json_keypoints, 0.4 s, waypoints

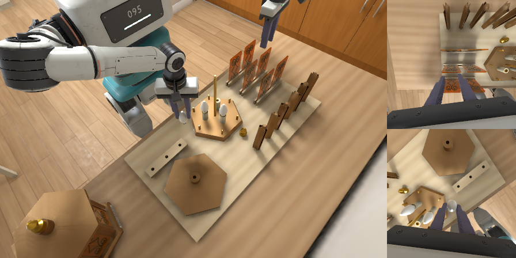R 368 -38 146, 1 -1 -100, -69 -72 0, 31. L 373 405 211, 0 0 -100, 18 -98 0, 40. Base. Camera 763 -265 781, -43 29 -85, 66 75 -8
{"right": {"points": [366.9, -37.0, 265.8, 385.1, -19.4, 145.8, 350.0, -56.0, 145.8]}, "left": {"points": [373.9, 405.0, 331.2, 378.9, 375.4, 211.2, 368.1, 434.6, 211.2]}, "base": [0.0, 0.0, 0.000]}

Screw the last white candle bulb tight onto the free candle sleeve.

{"right": {"points": [323.3, 46.4, 287.0, 332.4, 67.3, 166.9, 314.0, 24.6, 167.1]}, "left": {"points": [373.9, 405.1, 331.9, 378.9, 375.5, 211.9, 368.1, 434.7, 211.9]}, "base": [-0.2, 0.0, 0.000]}
